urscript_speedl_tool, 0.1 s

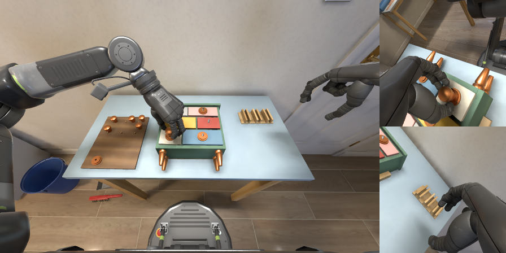R 343 238 247, 0 100 0, -33 0 94, 55, tips 15 12 125, 24 81 125, 6 82 125, -10 40 66, -22 39 59. L -66 332 234, -1 100 0, -83 -1 56, 29, tips 14 -24 124, 24 -68 125, 7 -68 125, -10 -43 56, -22 -42 51. Base. Head 0 46. Camera 467, 0 80 60, 100 0 0

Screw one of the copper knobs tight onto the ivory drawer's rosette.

speedl(in_tool([0.000, 0.000, 0.000, 0.00, 0.00, 0.00]), a=5) # right
rq_move(110) # right
set_thumb([0.000, 0.000, 0.000]) # right
set_index([0.000, 0.000, 0.000]) # right
set_middle([0.000, 0.000, 0.000]) # right
set_ring([0.000, 0.000, 0.000]) # right
set_little([0.000, 0.000, 0.000]) # right
speedl(in_tool([0.000, 0.007, -0.008, 0.06, -0.01, -1.91]), a=5) # left
rq_move(175) # left
set_thumb([0.000, 0.000, 0.000]) # left
set_index([-0.010, -0.004, 0.000]) # left
set_middle([0.000, -0.016, 0.000]) # left
set_ring([0.000, -0.010, 0.000]) # left
set_little([0.000, 0.000, -0.010]) # left
set_base([0.000, 0.000, 0.00])
set_head([0.00, 0.00])
